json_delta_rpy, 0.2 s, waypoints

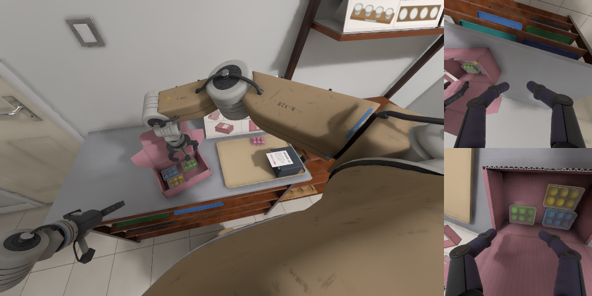R 493 -105 112, 21 -14 -97, 1 99 -14, 74, tips 0 -46 146, 0 44 147. L 387 189 147, 50 -28 -82, 14 96 -24, 30, tips 0 23 146, 0 -23 147. Base. Head -32 52. Camera 82 -38 645, 53 -33 -79, -52 -85 0

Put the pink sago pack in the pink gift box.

{"right": {"position": {"x": -7.2, "y": -47.2, "z": 0.6}, "rotation": {"roll": 0.4, "pitch": -0.2, "yaw": -4.5}, "grip": 0.60, "thumb": {"thumb_x": 0.0, "thumb_y": -1.0, "thumb_z": 0.0}, "index": {"index_x": 0.0, "index_y": 2.0, "index_z": 0.0}}, "left": {"position": {"x": 0.0, "y": 0.5, "z": -0.2}, "thumb": {"thumb_x": 0.0, "thumb_y": -0.4, "thumb_z": -0.1}, "index": {"index_x": 0.0, "index_y": -0.1, "index_z": -0.1}}, "head": {"pan": 0.1, "tilt": 0.0}}
